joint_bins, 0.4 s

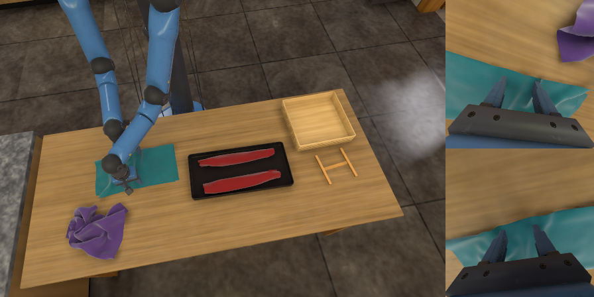R joints -40 23 69 0 -92 8, 459 98 31, 0 0 -100, -53 85 0, 54. L joints -4 26 64 0 -91 -136, 591 180 36, 0 0 -100, 65 -76 0, 54. Torso joints 757. Base. Camera 769 710 1121, -40 -18 -90, -37 93 -2

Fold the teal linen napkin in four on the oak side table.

128 126 132 128 126 123 146 128 129 127 128 128 171 129 128 128 128 128
